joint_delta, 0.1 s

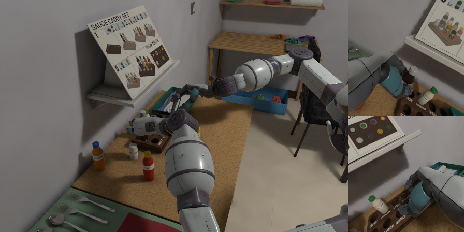R joints 149 63 -113 117 -144 50 -37, 860 -252 140, 58 58 -57, 71 -70 1, 58, tips 21 18 153, 30 97 155, 6 97 155. L joints 117 38 -70 105 36 -66 124, 916 20 171, 47 -67 -57, -82 -57 1, 35, tips 21 -28 153, 30 -83 154, 6 -85 154. Torso joints 256. Base. Camera 487 792 768, 30 -79 -53, -94 -35 0

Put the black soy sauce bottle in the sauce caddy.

R500500500500500500500501t500500500i500499500m500500500 L501466492469485502506485t501478495i500515496m500507498 B500500500
